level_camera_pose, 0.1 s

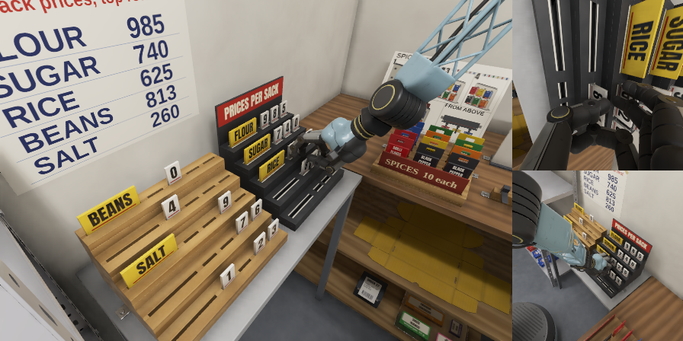R 165 455 641, -47 79 38, -62 -61 49, 3, tips 0 9 163, 30 51 178, 0 36 178, -30 -25 119. Camera 1364, 0 61 80, 100 -1 0
R541614410453579538438439549003t500500500i500500500m500500500r500500500

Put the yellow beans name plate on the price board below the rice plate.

R538607408453579538438439549003m500501501
